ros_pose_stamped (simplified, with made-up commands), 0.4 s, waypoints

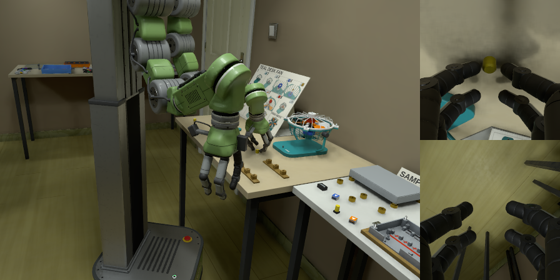R 352 -520 154, 0 0 -100, 34 94 0, 35, tips 19 -26 146, 18 25 147, -18 25 147, -18 -25 146. L 446 89 25, 15 34 -93, -92 39 0, 21, tips 18 19 146, 18 -18 147, -18 -18 146, -18 18 146. Base. Camera 409 -1166 516, -13 93 -36, 99 15 5
right_pose: {position: {x: 0.3520, y: -0.5199, z: 0.1541}, orientation: {x: 0.175, y: 0.985, z: 0.002, w: 0.002}}
right_gripper: {position: 0.0352}
right_thumb: {thumb_x: 0.0189, thumb_y: -0.0257, thumb_z: 0.1461}
right_index: {index_x: 0.0184, index_y: 0.0254, index_z: 0.1467}
right_middle: {middle_x: -0.0184, middle_y: 0.0252, middle_z: 0.1465}
right_ring: {ring_x: -0.0184, ring_y: -0.0249, ring_z: 0.1463}
left_pose: {position: {x: 0.4455, y: 0.0891, z: 0.0252}, orientation: {x: -0.543, y: 0.818, z: 0.104, w: 0.158}}
left_gripper: {position: 0.0210}
left_thumb: {thumb_x: 0.0182, thumb_y: 0.0188, thumb_z: 0.1463}
left_index: {index_x: 0.0184, index_y: -0.0182, index_z: 0.1467}
left_middle: {middle_x: -0.0184, middle_y: -0.0184, middle_z: 0.1463}
left_ring: {ring_x: -0.0184, ring_y: 0.0184, ring_z: 0.1462}
base: {forward: 0.0000, left: 0.0000, turn_left: 0.000}

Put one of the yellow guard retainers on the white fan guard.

right_pose: {position: {x: 0.3523, y: -0.5197, z: 0.1541}, orientation: {x: 0.175, y: 0.985, z: 0.002, w: 0.001}}
right_gripper: {position: 0.0351}
right_thumb: {thumb_x: 0.0189, thumb_y: -0.0259, thumb_z: 0.1461}
right_index: {index_x: 0.0184, index_y: 0.0258, index_z: 0.1468}
right_middle: {middle_x: -0.0184, middle_y: 0.0255, middle_z: 0.1466}
right_ring: {ring_x: -0.0184, ring_y: -0.0252, ring_z: 0.1464}
left_pose: {position: {x: 0.4463, y: 0.0896, z: 0.0237}, orientation: {x: -0.542, y: 0.819, z: 0.104, w: 0.157}}
left_gripper: {position: 0.0111}
left_thumb: {thumb_x: 0.0182, thumb_y: 0.0147, thumb_z: 0.1463}
left_index: {index_x: 0.0184, index_y: -0.0122, index_z: 0.1468}
left_middle: {middle_x: -0.0184, middle_y: -0.0144, middle_z: 0.1463}
left_ring: {ring_x: -0.0184, ring_y: 0.0144, ring_z: 0.1462}
